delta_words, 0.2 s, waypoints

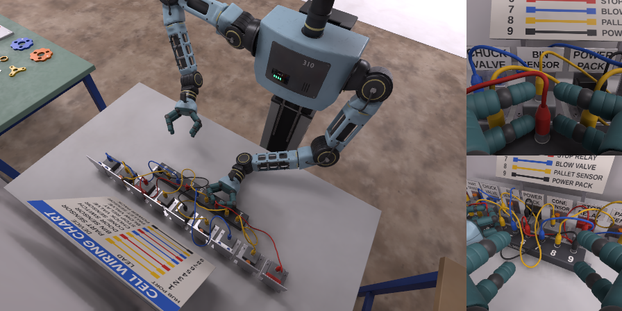R -147 758 583, -11 34 -93, -99 1 12, 64, tips 19 -40 123, 19 40 123, -19 40 123, -19 -40 123. L -14 859 330, -53 1 -85, -85 -1 53, 14, tips 19 15 108, 19 -15 109, -19 -17 109, -19 16 109. Base. Camera 930, 5 84 54, 100 -6 0

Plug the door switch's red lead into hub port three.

R right 0 tipaway 0 close 1t500501500i500500500m500500500r500500500 L right 2 away 3 tipaway 0 open 12t500505501i500494501m500495500r500505500 B500500500
